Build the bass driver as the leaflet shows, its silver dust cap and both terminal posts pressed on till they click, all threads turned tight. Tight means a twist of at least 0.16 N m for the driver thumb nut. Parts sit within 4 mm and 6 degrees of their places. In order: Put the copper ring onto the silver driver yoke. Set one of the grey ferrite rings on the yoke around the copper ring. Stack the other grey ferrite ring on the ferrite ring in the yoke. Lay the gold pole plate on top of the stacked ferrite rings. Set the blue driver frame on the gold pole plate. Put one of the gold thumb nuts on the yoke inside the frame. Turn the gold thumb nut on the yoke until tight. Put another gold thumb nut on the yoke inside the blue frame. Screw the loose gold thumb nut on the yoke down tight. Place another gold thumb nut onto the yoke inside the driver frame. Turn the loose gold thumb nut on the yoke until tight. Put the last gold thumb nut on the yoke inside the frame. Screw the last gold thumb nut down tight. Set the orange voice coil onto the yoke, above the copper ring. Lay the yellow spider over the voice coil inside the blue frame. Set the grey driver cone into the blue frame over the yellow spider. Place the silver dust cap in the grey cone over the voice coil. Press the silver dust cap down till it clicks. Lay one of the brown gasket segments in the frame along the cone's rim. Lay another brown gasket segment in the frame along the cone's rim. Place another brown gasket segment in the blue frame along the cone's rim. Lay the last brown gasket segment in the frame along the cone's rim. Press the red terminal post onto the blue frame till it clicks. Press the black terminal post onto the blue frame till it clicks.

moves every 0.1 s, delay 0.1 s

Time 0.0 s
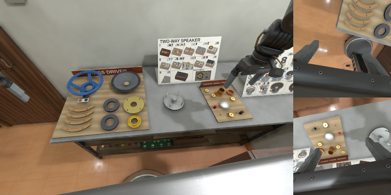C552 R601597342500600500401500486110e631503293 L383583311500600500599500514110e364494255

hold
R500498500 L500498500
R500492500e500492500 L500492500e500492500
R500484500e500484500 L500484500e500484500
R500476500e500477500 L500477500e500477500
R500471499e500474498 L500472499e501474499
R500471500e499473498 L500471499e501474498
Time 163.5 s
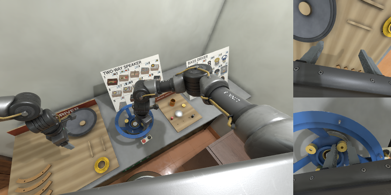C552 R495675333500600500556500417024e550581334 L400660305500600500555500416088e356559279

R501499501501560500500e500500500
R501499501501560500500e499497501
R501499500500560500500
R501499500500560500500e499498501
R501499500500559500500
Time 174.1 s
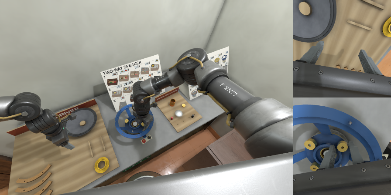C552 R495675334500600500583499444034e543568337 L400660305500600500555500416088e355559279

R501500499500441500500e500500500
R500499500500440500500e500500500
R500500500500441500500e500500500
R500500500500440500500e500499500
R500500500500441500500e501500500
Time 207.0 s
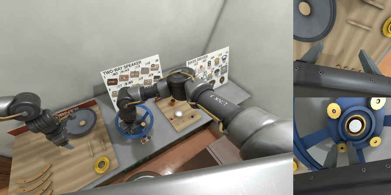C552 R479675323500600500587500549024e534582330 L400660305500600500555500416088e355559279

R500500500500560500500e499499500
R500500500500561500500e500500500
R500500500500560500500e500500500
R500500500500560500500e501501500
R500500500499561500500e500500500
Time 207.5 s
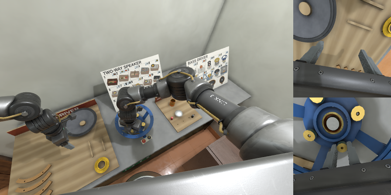C552 R479675323500600500589500454024e534582330 L400660305500600500555500416088e355559279

R500500500499560500500e500501500
R500500500500560500500e499500500
R500500500500560499500e499499500
R500500500500560499500e498500499
R500500500500560500500e499498500
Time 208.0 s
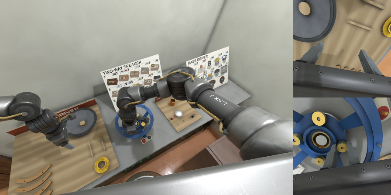C552 R479675323500600500508500400024e534581330 L400660305500600500555500416088e355559279

R500500500500560500500
R500500500500560500500e504508498
R500500500500557500510
R500500500500541500509
R500500500500523500500
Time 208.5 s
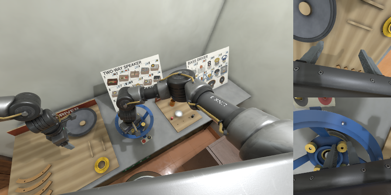C552 R479676323500600500422500438028e535584329 L400660305500600500555500416088e355559279

R500500500500508500500
hold
hold
hold
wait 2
R500500500500478500500
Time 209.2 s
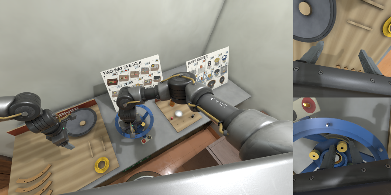C552 R479676323500600499411500455033e535586329 L400660305500600500555500416088e355559279

R500500500500456500500
R500499500500442500500e495483505
R500499500500440501500
R501499499500440500500
R501500500500439500500e493482503
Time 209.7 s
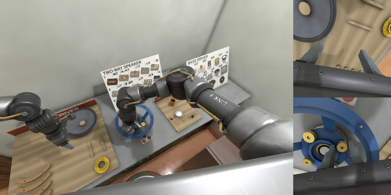C552 R479675323500600500466500406033e533581330 L400660305500600500555500416088e356559279

R501500500500440500500
R500500500500440500500
R500499499500440500500e490482501
R500499500500440500500e495488501
R500499500499440500500
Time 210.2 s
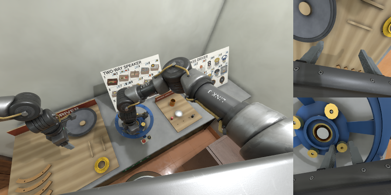C552 R479675323500600500561500421033e529573331 L400660305500600500555500416088e355559279

R501500500499440500500e499499500
R500500501500440501500e501503500
R500500500500440501500e502504500
R500500500500441501500e499501500
R501500500500440500500e500499500
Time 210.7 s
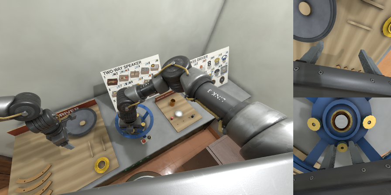C552 R479676323500600499600500508033e529572331 L400660305500600500555500416088e355559279

R501500500500440500500e499498500
R500499500500440500500e500499500
R500500500500440501500e500502500
R500500499500439501500e502500501
R501500500500439501500e502500501
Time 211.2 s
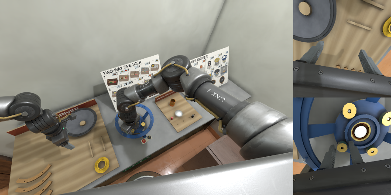C552 R479676323500600499547500588033e529571331 L400660305500600500555500416088e356559279

R500499500500440500500e499498500
R500499500500440500500e500498500
R500500500500440500500e501501500
R500500500500440500500e501501500
R500500500500439500500e501500500
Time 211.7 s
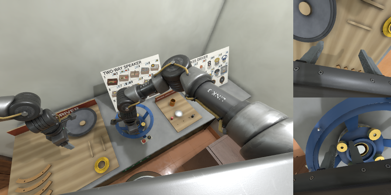C552 R479675323500600500452500588033e529571332 L400660305500600500555500416088e356559279

R500500500500439500500
R500500499500442500467
R500499499500460500500
R500499500500479500500
R500500501500492500500
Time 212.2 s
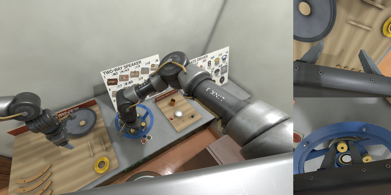C552 R479675323500600500402500521025e526567331 L400660305500600500555500416088e356559279

hold
hold
hold
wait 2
R500500501500523500500
R500500501500545500500
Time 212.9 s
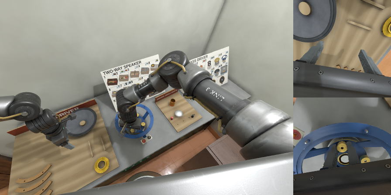C552 R479675323500600500402500518024e526567331 L400660305500600500555500416088e355559279

R500500501500559500500
R501500501500560500500
R501500500500560500500
R501500500500560500500
R501500500500561500500
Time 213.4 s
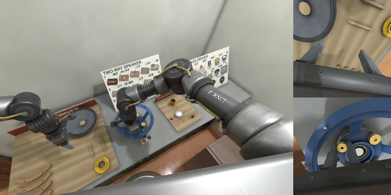C552 R479675323500600500457500590024e531574331 L400660305500600500555500416088e356559279

R501500500500561500500
R501500500500560500500
R501500500500560500500e503506499
R501500500500560500500e500500500
R501500500500560499500e499499500
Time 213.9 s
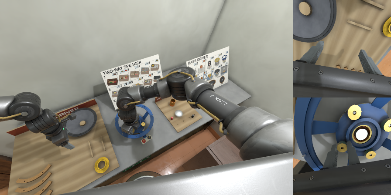C552 R479675323500600500554500584024e534582330 L400660305500600500555500416088e356559279

R501500499500560499500e499499500
R501500499500560500500
R501500499500560500500e499500500
R501500499500561500500e499499500
R500500499500560500500e498497500
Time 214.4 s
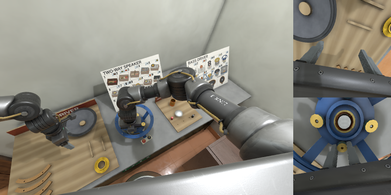C552 R479675323500600500600500501023e534582330 L400660305500600500555500416088e356559278

R500500499500560500500e499499500
R500500499499559500500e498502499
R500500499499560500500e499499500
R500500499499560500500
R500500499500560499500e500499500
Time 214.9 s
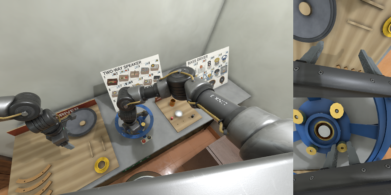C552 R479676323500600500555500416023e534582330 L400660305500600500555500416088e355559279

R500500500500560499500e499502499
R500500500500560500500e498499500
R500500500500560500500e500499500
R500500500500560500500e500499500
R500500500500560500500
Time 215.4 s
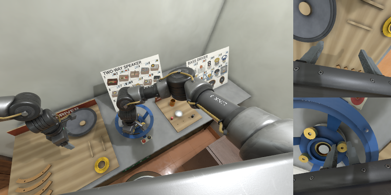C552 R479676323500600500460500408023e534582330 L400660305500600500555500416088e355559279

R500500500500557500510
R500500500500542500500
R500500500500523500500
hold
R500500500500502500500
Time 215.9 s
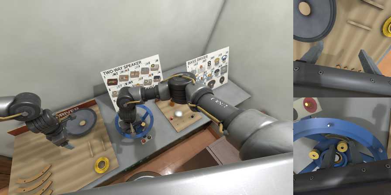C552 R479676323500600500411500455033e535586329 L400660305500600500555500416088e355559279

hold
R500500500
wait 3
R500500500500478500500e497491503
R500500500500456500500
R500499500500442500500
R500499499500440500500
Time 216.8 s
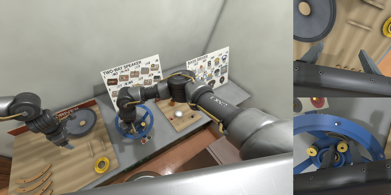C552 R479676323500600500425500433033e534583330 L400660305500600500555500416088e355559279

R500500500500440501500e493482504
R501500500499440500500
R501499501500440500500
R500499500500440500500
R500500500500440500500
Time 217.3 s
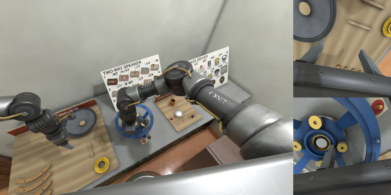C552 R479675323500600500515499401033e531575331 L400660305500600500555500416088e355559279

R500500500500440500500e494490500
R500500500500440500500e498495500
R500500500500440501500e498498500
R501500500500441500500e500501500
R501499500500440500500e501503500
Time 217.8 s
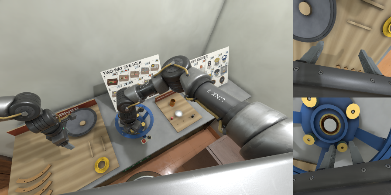C552 R479676323500600500592500460033e529571331 L400660305500600500555500416088e356559279

R500500499499440500500
R500500500499440500500e500499500
R500500500500440501500e501498501
R500500500500440501500e503500501
R501499500500439501500e501499501
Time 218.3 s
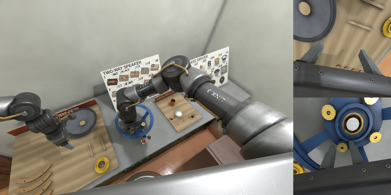C552 R479675323500600499584500554033e529571331 L400660305500600500555500416088e356559279

R500499500500439500500e501500500
R500500500500440500500e501500500
R500500500500440500500e501500500
R500500499500440500500e500498500
R500500499500440500500e501499500
